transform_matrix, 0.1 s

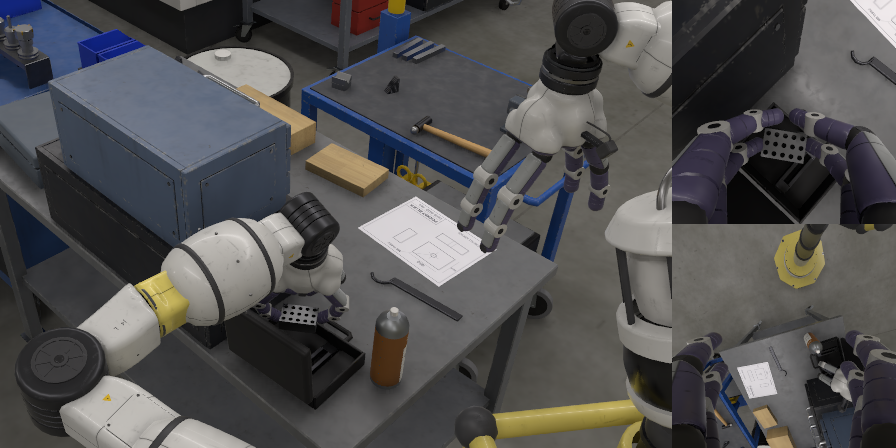R 537 0 484, 0 0 -100, -37 93 0, 202, tips 29 -117 235, 29 116 235, -29 116 235, -29 -116 235. L 750 356 100, 37 -2 -93, -14 -99 -3, 8, tips 29 20 228, 29 -13 226, -29 -47 234, -29 49 234. Camera -424 526 1269, 76 -15 -63, -16 -99 5
right matrix: -0.931 -0.366 0.001 0.537 -0.366 0.931 0.003 0.000 -0.002 0.003 -1.000 0.484; gripper: 0.202; thumb: 0.029 -0.117 0.235; index: 0.029 0.116 0.235; middle: -0.029 0.116 0.235; ring: -0.029 -0.116 0.235
left matrix: 0.916 -0.140 0.375 0.750 -0.142 -0.990 -0.022 0.356 0.374 -0.033 -0.927 0.100; gripper: 0.008; thumb: 0.029 0.020 0.228; index: 0.029 -0.013 0.226; middle: -0.029 -0.047 0.234; ring: -0.029 0.049 0.234

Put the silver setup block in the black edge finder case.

right matrix: -0.931 -0.366 0.001 0.536 -0.366 0.931 0.000 0.000 -0.001 0.000 -1.000 0.485
left matrix: 0.922 -0.135 0.364 0.747 -0.141 -0.990 -0.011 0.369 0.361 -0.042 -0.931 0.096; middle: -0.029 -0.013 0.225; ring: -0.029 0.015 0.225
